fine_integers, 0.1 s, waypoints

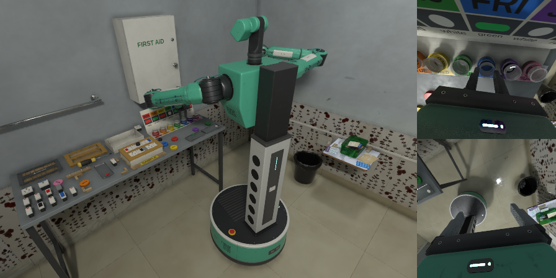R 404 -363 1075, 0 0 -100, -1 -100 0, 110. L 641 183 821, 0 0 -100, 13 -99 0, 34. Base. Camera -867 780 1605, 75 -40 -53, -49 -87 -3
40402,-36329,107521,31394,-131,61,11000,64139,18272,82074,31314,2085,-72,3351,0,0,0

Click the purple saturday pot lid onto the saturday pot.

40415,-36247,107544,31418,-9,-17,11000,61579,17703,83146,31333,2051,-82,3351,-34,39,6
